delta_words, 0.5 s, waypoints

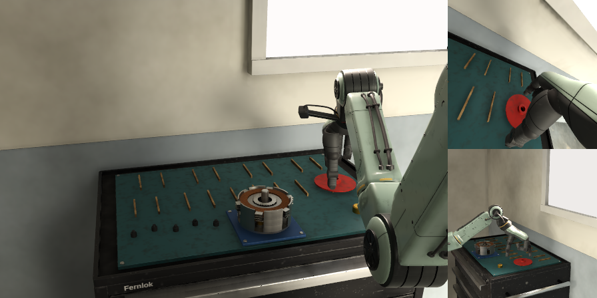R 253 426 931, -1 100 -1, 16 1 99, 70, tips 19 -4 149, 19 117 150, 8 52 89, -13 48 80. Base. Camera 476, 0 37 93, 100 0 0

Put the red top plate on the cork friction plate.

R right 18 down 7 away 17 tipaway 1 cw 1 tipright 1 open 1t500500500i500501501m499500500r500499500 B500500500
